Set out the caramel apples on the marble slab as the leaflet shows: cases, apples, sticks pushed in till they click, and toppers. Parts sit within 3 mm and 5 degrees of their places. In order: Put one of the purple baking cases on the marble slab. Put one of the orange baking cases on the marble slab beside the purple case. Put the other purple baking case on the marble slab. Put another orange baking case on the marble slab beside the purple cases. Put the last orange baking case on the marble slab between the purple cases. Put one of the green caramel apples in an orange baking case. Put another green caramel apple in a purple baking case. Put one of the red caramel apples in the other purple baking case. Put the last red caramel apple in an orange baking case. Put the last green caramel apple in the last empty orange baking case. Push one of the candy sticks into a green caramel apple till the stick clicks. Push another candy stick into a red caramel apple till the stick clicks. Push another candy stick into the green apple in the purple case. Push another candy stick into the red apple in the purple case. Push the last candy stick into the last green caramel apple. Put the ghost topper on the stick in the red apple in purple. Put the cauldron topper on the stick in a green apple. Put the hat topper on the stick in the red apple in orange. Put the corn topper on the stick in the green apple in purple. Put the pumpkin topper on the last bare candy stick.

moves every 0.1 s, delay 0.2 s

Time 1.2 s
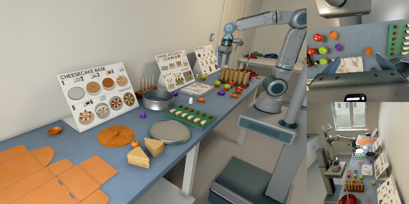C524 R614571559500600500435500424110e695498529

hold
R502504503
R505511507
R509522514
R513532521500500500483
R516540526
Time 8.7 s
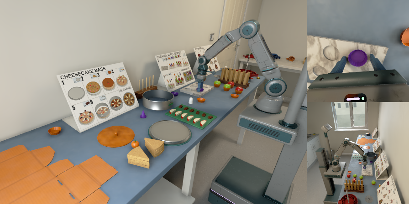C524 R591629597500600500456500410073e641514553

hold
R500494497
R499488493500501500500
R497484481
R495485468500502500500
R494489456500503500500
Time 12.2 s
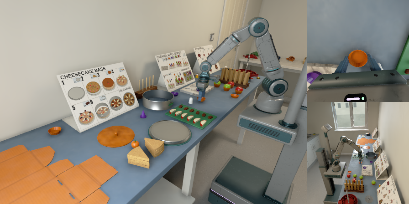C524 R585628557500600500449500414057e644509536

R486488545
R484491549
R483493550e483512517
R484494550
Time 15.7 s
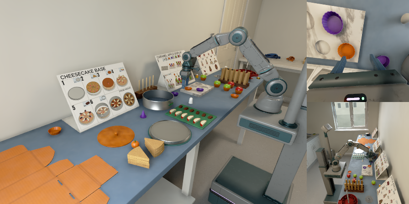C524 R557622592500600500456500410073e624527552

R470507478500495500500
R479508485
R489507492500498501500
R496505496
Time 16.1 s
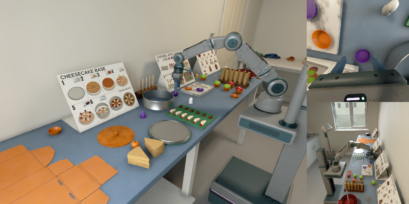C524 R543624581501600500464500407073e617534549

R500503499
hold
hold
hold
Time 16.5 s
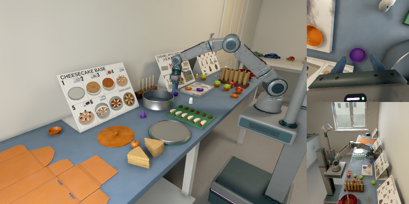C524 R541626579500600500465500406073e616534549

R500506501
R499512501
R500516501
R500513501
R501509500
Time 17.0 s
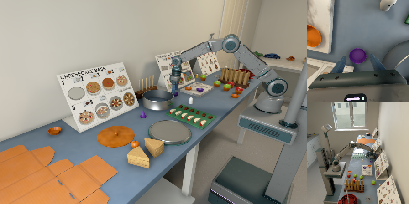C524 R541629580500600500465500406073e615536549

R500506500500500499481
R500503500
R500502500500500500500
hold
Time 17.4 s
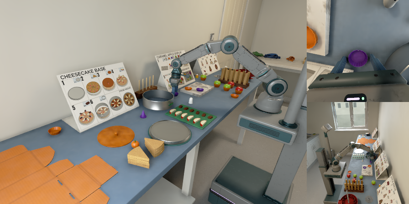C524 R541633580500600500465500406060e614537550

hold
R500501500500500500495
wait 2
R500492500
R502482502
R510473510500498500500
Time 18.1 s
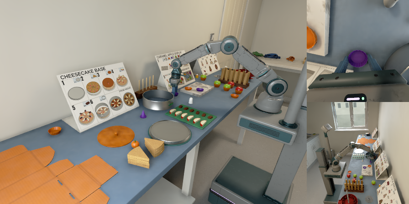C524 R541633580500600500465500406058e614537549

R522472519500497500500
R533477529500496500500
R540485535500496500500e524479511
R543492538499495499500e523483513
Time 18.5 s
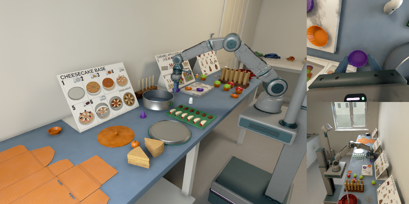C524 R546623585500600500467500405058e621529552

R544496538499495499500e522486514
R544497539500495500500
R544499538500495500500
R542500537500495500500
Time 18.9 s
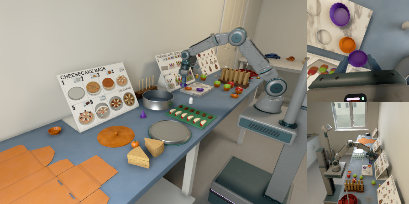C524 R563620600500600499474500404058e630523558

R538503533500496499500
R529505526500497500500
R520508517500498500500
R511508509
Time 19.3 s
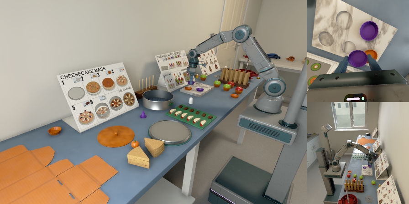C524 R579620615500600500480500402058e637521564

R505505504
R501503501
hold
hold
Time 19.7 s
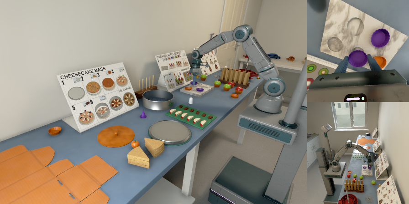C524 R583623618500600500481500402058e638521566

hold
R501505500
R501511500
R501514500
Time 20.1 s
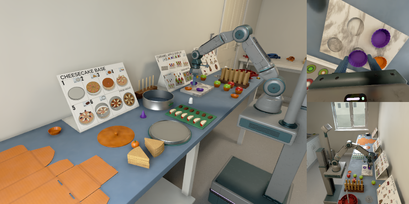C524 R583624618500600500481500402058e637521566

R500513500
R500509500
R500506500501500500515
R500503500
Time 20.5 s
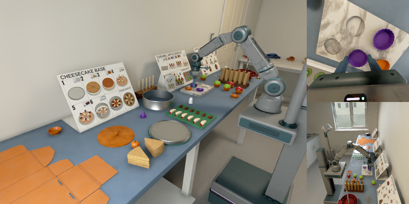C524 R583629618500600500481500402058e636523567

hold
hold
hold
hold
R502492501500502500500
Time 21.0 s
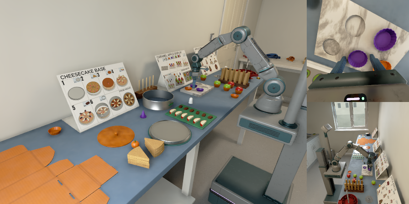C524 R583630618500600500481500402073e636523567

R507483503500505501500
R518475508500509502500
R530472512500512503500
R541473517501515503500
R547475520501516503500
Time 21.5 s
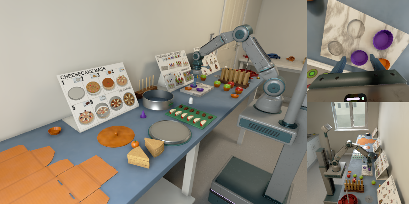C524 R588623620498600501473500404073e642518565

R550478521501516502500
R551480522501517502500
R552482521502517502500
R553483522502517502500
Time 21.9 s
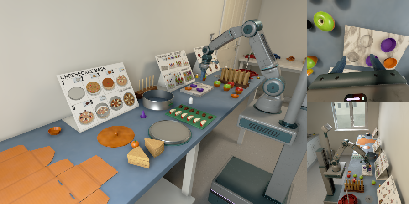C524 R606613628495600503452500412073e654511563

R553485522502516502500
R553486522502516502500
R553486522502517502500
R553486522503517502500
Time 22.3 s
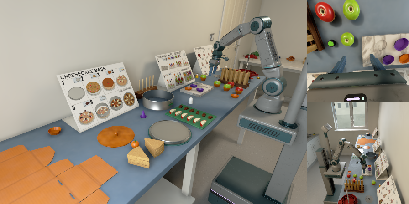C524 R627606637492599507433500425073e663507562

R553487523503517502500
R554488522503516502500
R553487522503516501500
R554487523503516501500
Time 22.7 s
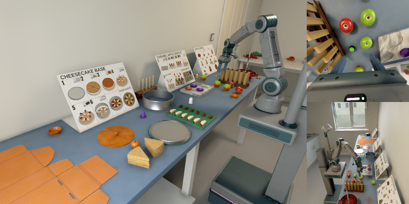C524 R649601647491599512418500443073e670505562

R554487523503517501500e506502508
R554488523503517501500
R554488522503517500500
R555488522503517500500
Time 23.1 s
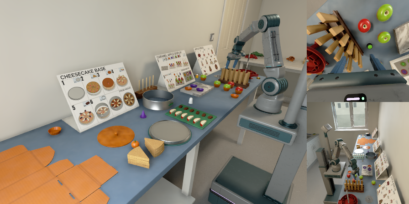C524 R670596656493598518407500464073e673506565

R555488523503516500500
R554488523504516500500
R552489521503516500500
R548492519503515500500
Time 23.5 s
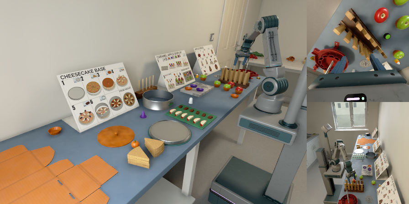C524 R692591665497597523401500486073e677508571

R538497516503511500500
R527502511502508500500
R514504506
R505505502
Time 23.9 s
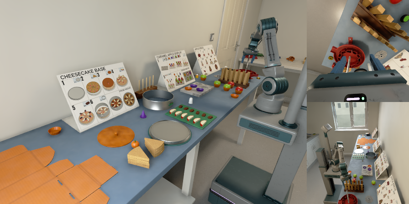C524 R709589673501596527400500504073e680511578

hold
R500501500
R500500500
hold
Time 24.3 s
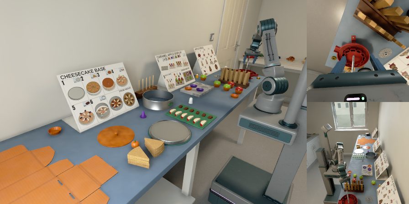C524 R712590674501596527400500506073e680512579

hold
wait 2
B499500504
B497500510
B495500519
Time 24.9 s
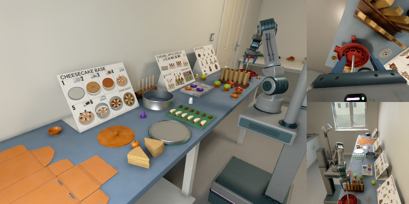C524 R712590674501596527400500506073e680512579

B493500527
R499500500 B491500535
B489500542
B487499548
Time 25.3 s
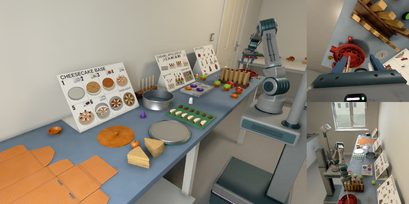C524 R703590673500596527400500500073e679512576

B485499555
R499500499 B484499561
B482499566
B481499571
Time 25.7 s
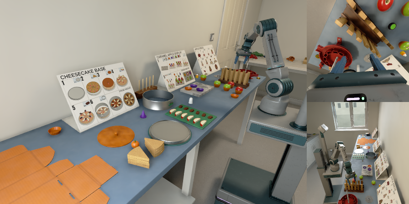C524 R685590668496596527401500485073e675512568

R500500500 B479498576
B478498581
B477498585
B477498586
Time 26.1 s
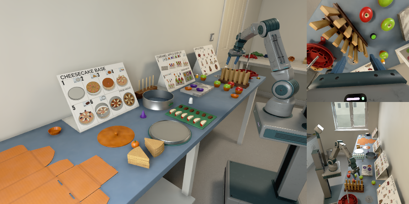C524 R661590657490596525406500465073e672512557

B476498589
B476498590
B475498592
B475498592
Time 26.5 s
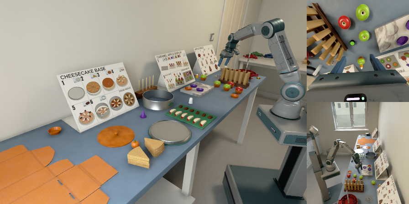C524 R637590638484596522418500443073e672512544

B475498591
B476498590
B476498588
B477498586
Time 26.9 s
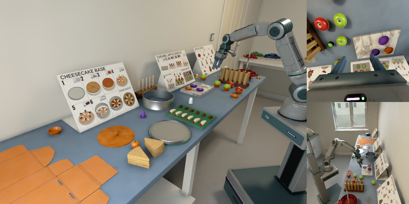C524 R618590613479596518435500424073e675512531

B478498582
B479498578
B480498573
B481498568
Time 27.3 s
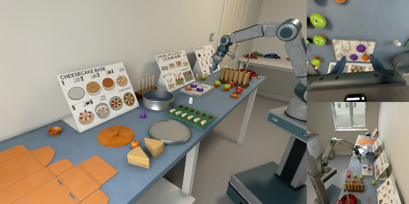C524 R606590586476596512454500411073e681512519

B483498563
B484498557
B486499550
R500500501 B488499543
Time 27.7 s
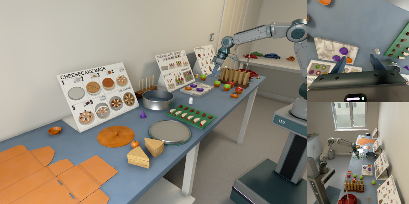C524 R602590563474596508471500404073e687512511

B490499537
B492499531
B494499524
B496499515
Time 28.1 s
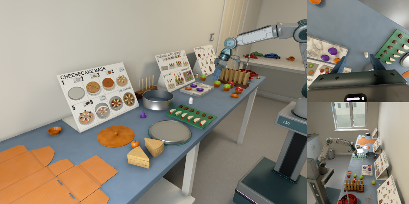C524 R601590550473596505482500402073e691512508

R500500501 B498499508
B501499502
B506499500
B510499500
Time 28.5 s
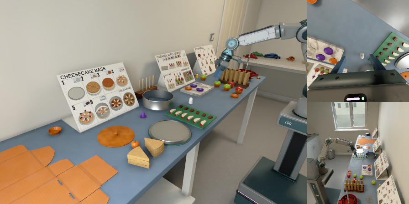C524 R601590547473596504485500401073e693512507

B515499501
R500500500 B519499503
B524499503
B529499504
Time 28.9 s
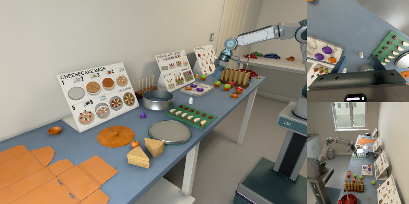C524 R598590545473596504484500401073e689512504

B533500505
B537500506
B541500506
B546500505
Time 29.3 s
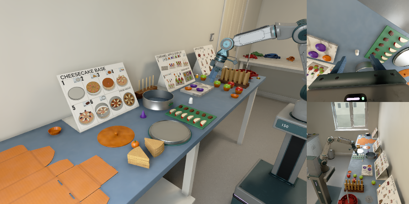C524 R588590537473596504483500401073e679512495

B550500505
B553501505
B556501504
B560501503
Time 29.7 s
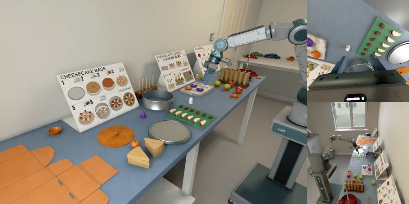C524 R574590524473596504483500401073e665512482

B563501501
B566501501
B569501500
B572501499
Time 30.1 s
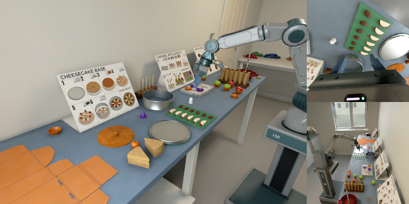C524 R556590506473596504483500401073e647512465

B574501498
B575501497
B577501496
B579500496
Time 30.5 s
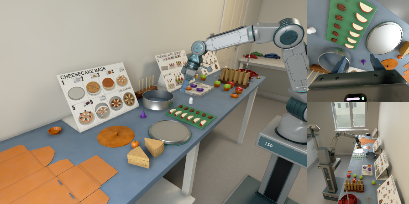C524 R535590486473596504483500401073e625512445

B580500495
B581500496
B582500497
B582500497
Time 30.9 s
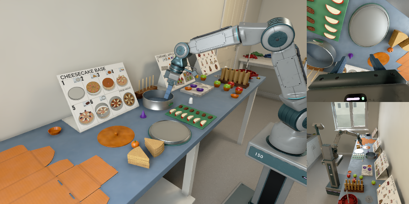C524 R511590466473596505482500402073e602512424

B582500496
B582500497
B582500497
B581500497
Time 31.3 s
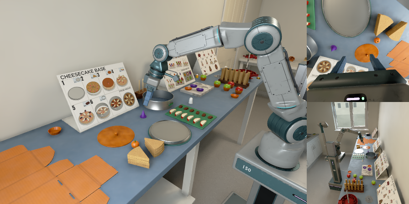C524 R487590445473596505481500402073e577512402

B580500497
B579500497
B577500497
B575500497
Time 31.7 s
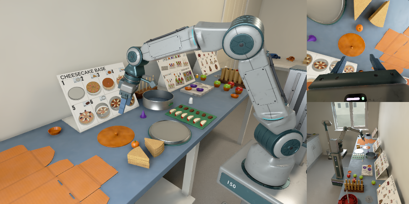C524 R463590424473596505481500402073e553512381

B573500497
B571500498
B569500498
B566500498
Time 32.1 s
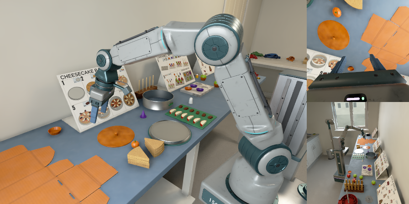C524 R441590406473596505480500402073e531512362

B563500498
B560500498
B557500498
B553500498
